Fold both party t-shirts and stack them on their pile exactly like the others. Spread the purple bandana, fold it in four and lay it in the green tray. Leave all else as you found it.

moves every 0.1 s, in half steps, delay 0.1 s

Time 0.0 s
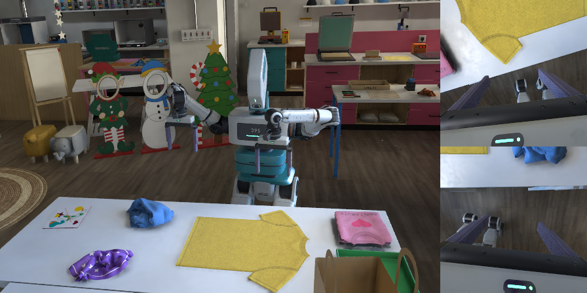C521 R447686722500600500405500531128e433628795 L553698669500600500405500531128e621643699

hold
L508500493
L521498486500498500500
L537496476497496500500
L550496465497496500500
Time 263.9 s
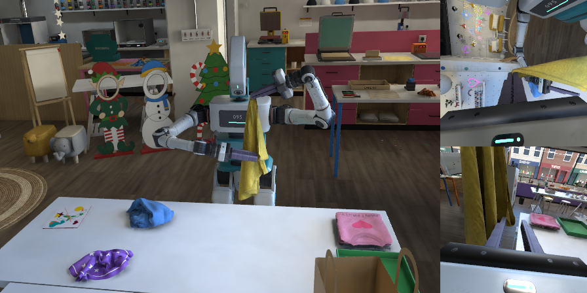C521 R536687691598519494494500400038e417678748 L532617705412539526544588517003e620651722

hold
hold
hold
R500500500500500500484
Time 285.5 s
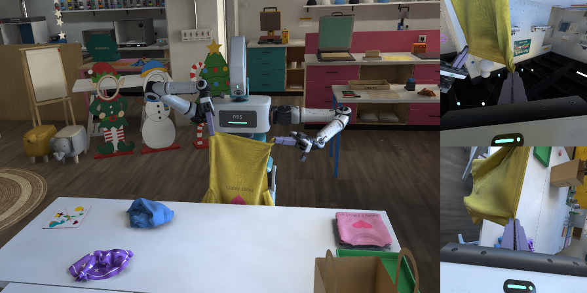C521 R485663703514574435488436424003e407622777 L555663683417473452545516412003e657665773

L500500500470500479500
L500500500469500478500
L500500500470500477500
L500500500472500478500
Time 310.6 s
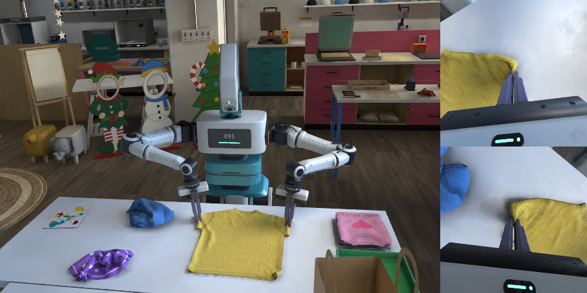C521 R468743648509600502598490519005e394659676 L565743633492600503592509463005e634679672

R505500539e500490503 L506500541
R506494535499500507500e512482491 L501494534499500494500
R509486527497500513500 L496488528497500488500
R512478517496498518500 L492478517495500483500
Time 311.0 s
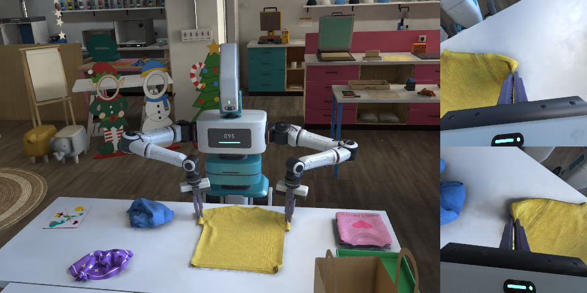C521 R469742656507600501598493519005e394657676 L566743642493600503593507463004e636677677

R512468507496500518500 L489468511494500482500
R516462502498500519500 L487462507494500482500
R517462501497500520500 L485462506494500482500
R517464501496500522500 L483466505493500479500e457488438
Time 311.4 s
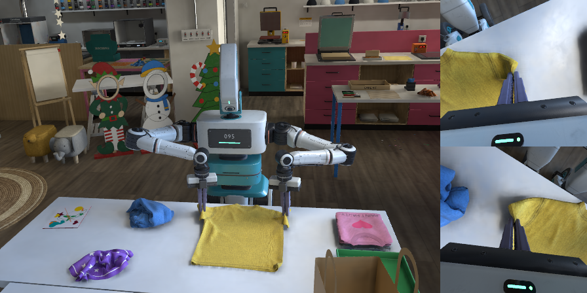C521 R472736658494600499598506519005e404650669 L564736645506600497593493463004e631678669

R519466502496500522500 L482468504493500479500e447478435
R520470500495500519500 L482468504492500481500e449474442
R518474499496500518500 L483474505494500482500e451470449
R514480501497500513500 L485480503495500486500e460476461
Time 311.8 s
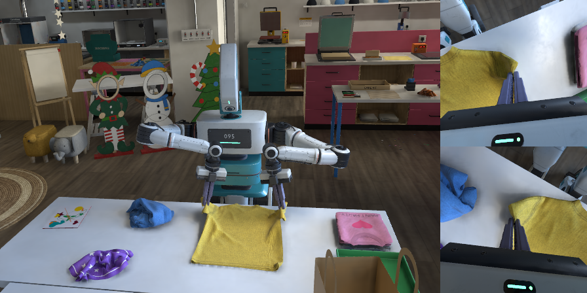C521 R476728659478597495595523519005e419643663 L560729646521597491590477464004e620674655

R510486500498500509500 L489486501497500490500e473480473
R506494499
L499498502
hold
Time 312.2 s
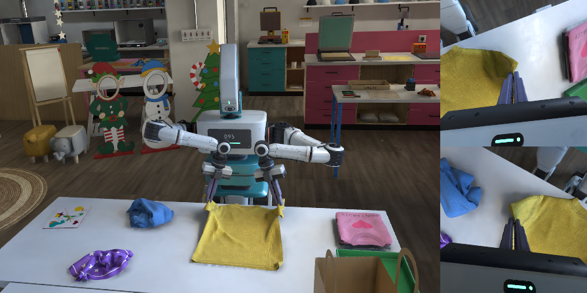C521 R478725659470595494594530518005e426640661 L558725646529595488588469465004e613670649

R500500500
hold
hold
hold
hold
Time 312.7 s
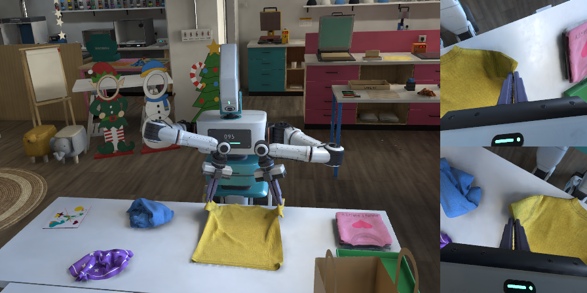C521 R478725659471595494594530519005e426640661 L558725646528595489588469465004e613670649

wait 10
R500500500500500503500
R506496499498500509500 L494496501
R510492497496500515500 L492492501e488484493
R510490497496500518500 L489490501e489474491
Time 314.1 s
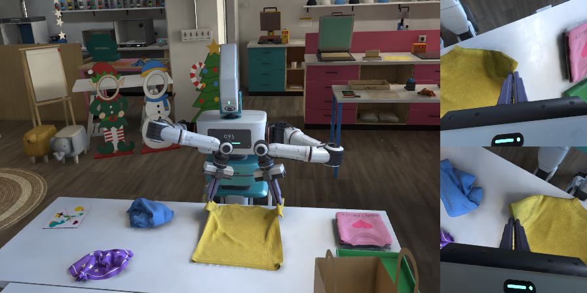C521 R479724658466594493592534518005e429640660 L557725646528595489588469465004e613670649

R511492499498500516509 L489492501500500500509e489478491
R506496499498500509500
hold
R500498500
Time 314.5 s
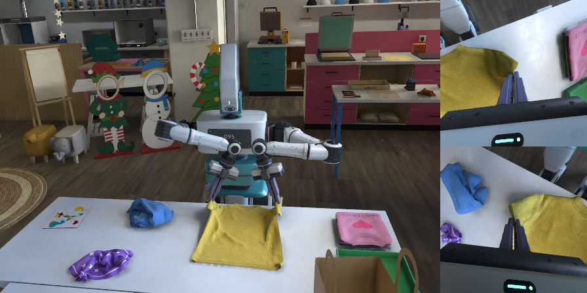C521 R481723658458590492589543518005e438638659 L556723646529595489588469465008e611666647

hold
L500500500
hold
hold
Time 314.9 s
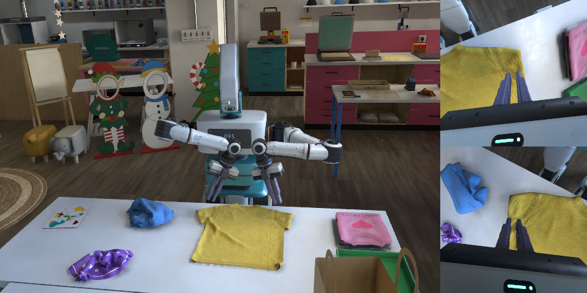C521 R481723658458590492589543518014e438638659 L556723646528595489588469465013e611666648

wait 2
R496500502 L490498490500500503500e498490499
R492500501501500496505 L479496478499498504505e489474494
R487500500502500491500 L467494464498496506500e477460490
R484500500503500487509 L456492453498496506509e473454486
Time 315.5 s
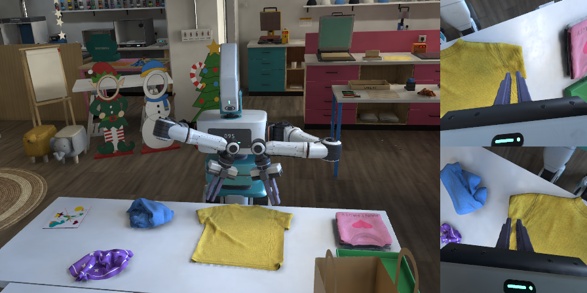C521 R480723658460591492590541518014e436638659 L553723643527596489589471466013e610663647

R482500501502500484500 L448492447498496509500e465454486
R480500502504500485505 L442494442497494510505e464468484
R480500502504500485500 L439494442497494510500e461486482
R483500502504500482503 L436496445497494510503
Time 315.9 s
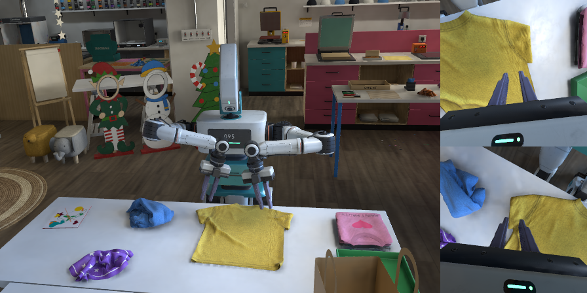C521 R476723659471595494594530519028e424639662 L540721631521597489592476470028e603654644

R486500502502500484500 L434498445496494512500
R487502500503500487500 L432500447494496511500
R488504499503500490500 L431502449493496509500
R487506500503500490504 L430504453492494507504
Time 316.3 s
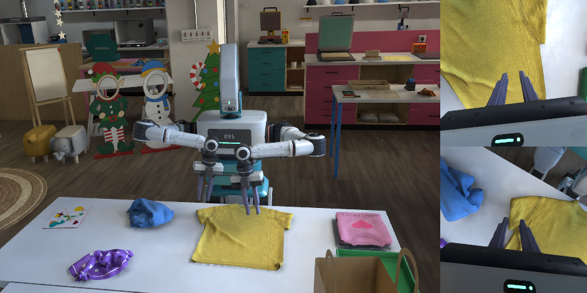C521 R473723659482598496596518519031e412641667 L526721619514598487595483474031e592654639

R489506501502500491500 L428504456491494505500
R492506501502500491500 L426506458491496505500
R492508501503500492500 L426508458492496507500
R492512501502500494504 L425510459491496508504
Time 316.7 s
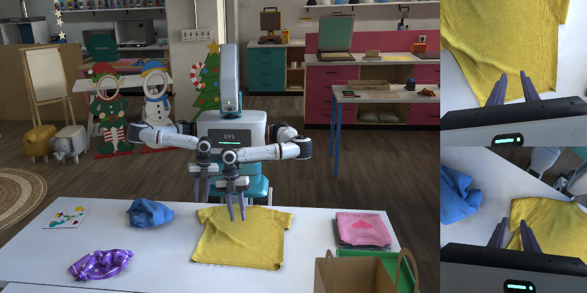C521 R470724659489599498597511520035e405644670 L509722610511598482597485479035e578655636

R492514501501500493500 L426512462489496507500
R492514501502500491500 L426514462491496505500
R493514499502500491500 L426514462492494507500
R496516499502500491504 L426518462492494507504
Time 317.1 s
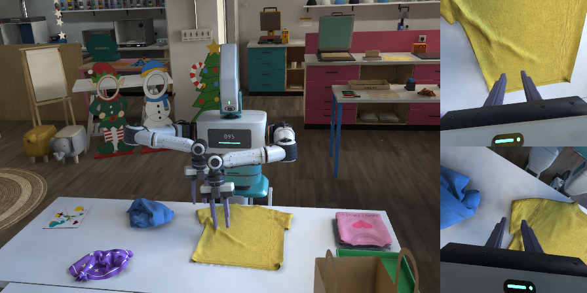C521 R468727659495600499598505520039e400648674 L492725601507597477598488483039e562657635

R494518501502500491500 L428520462492496507500
R494520501503500490500 L428524462492498507500
R494524501503500490500 L433532463
R496530499501500488500 L437540466
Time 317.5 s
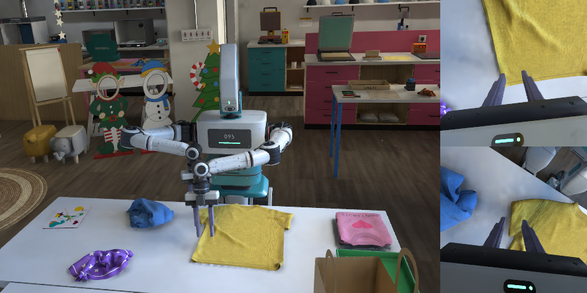C521 R467732659502600501598498520043e395652677 L477730593504596473599492487043e546661638

R499538502502500491500 L456548475
R502544501501500493500e491524505 L474554485
R503542500e497518500 L489546491
R500534500e498514499 L494532498
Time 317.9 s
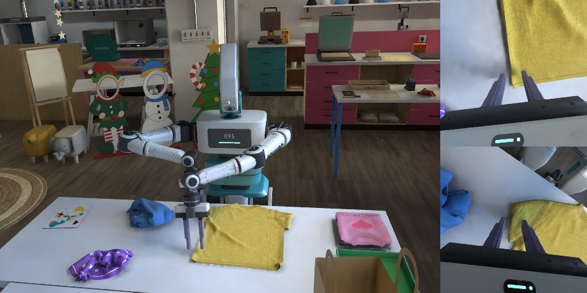C521 R467740659509600502598491520043e391658680 L468740588504596472599492487043e531668645

R500520500 L498518499
hold
hold
hold
hold
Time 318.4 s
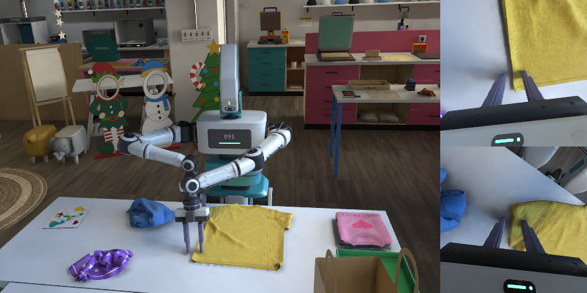C521 R467744659509600502598491520043e391660679 L468744588504596472599492487043e529671645

R500502500 L500502500
R500504500 L501504498
R500504500 L501506498
R500506500
hold
R500506500501500498500
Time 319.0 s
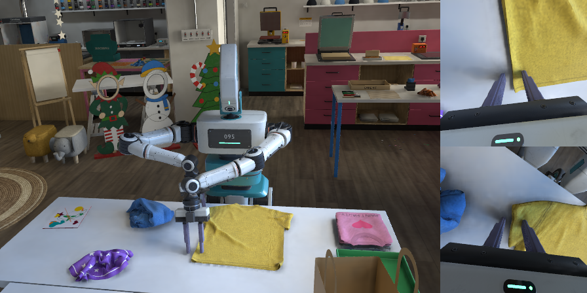C521 R467745659509600502598491520043e391660679 L468744588503596472599493487042e530671645

hold
R503504500501500498495 L501508498500498497495
L504506498
R504504501500500500490 L507506498500500500490
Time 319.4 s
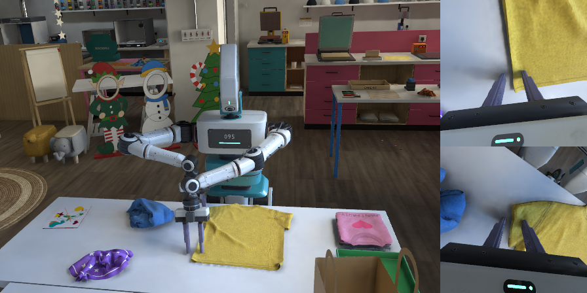C521 R467745659509600502598491520041e391660679 L468744588504596472599492487042e529671645

R506504502 L507506498
R506504502500500500495 L510506497500500497485
R504504501 L510504497
R504504501500500500495 L510504497500500497494
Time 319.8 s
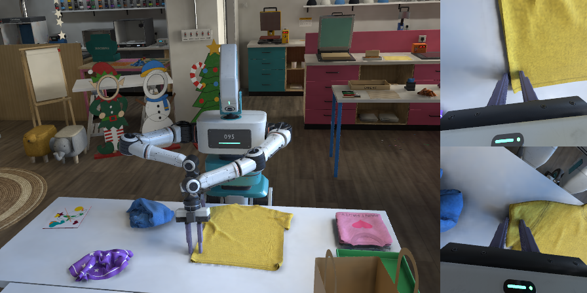C521 R468745660509600502598491520028e392660678 L468744588503596472599493487029e531671645

R504504501 L511506496
R504504501500500500493 L510504497501498498493
R504504501 L511506496
R504504501502500501496 L507506498500500500496
